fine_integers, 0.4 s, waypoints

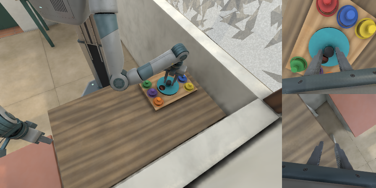R 656 74 99, 0 0 -100, -5 -100 0, 38. L 133 630 72, 0 0 -100, 18 98 0, 43. Base. Camera 681 547 804, -49 -9 -87, -23 97 3
65649,7384,9918,31393,-769,0,3818,13321,63011,7209,-2811,-31277,-34,4263,0,0,0

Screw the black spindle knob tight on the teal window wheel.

65651,7357,9924,31396,-772,3,3818,13253,63038,7304,7317,-30523,-21,4313,4,2,2
